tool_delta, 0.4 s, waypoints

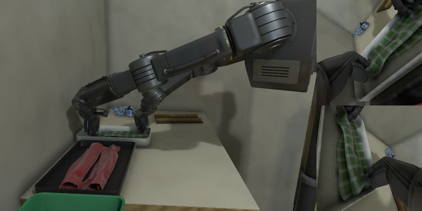R -59 342 945, 16 98 14, -66 0 75, 0, tips 14 37 103, 17 48 106, 3 44 104, -11 41 103, -23 42 92. L -258 347 893, -10 99 4, -2 4 -100, 0, tips 14 -38 102, 18 -49 105, 4 -47 104, -11 -45 102, -23 -47 92. Base. Camera 373, 1 24 97, 100 -2 0

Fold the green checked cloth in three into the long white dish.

R499500500500500500500t501515493i499488495m501497499r500500500l500501500 L501500499500500500500t501489495i499510497m500502499r500499500l500500500 B500500500
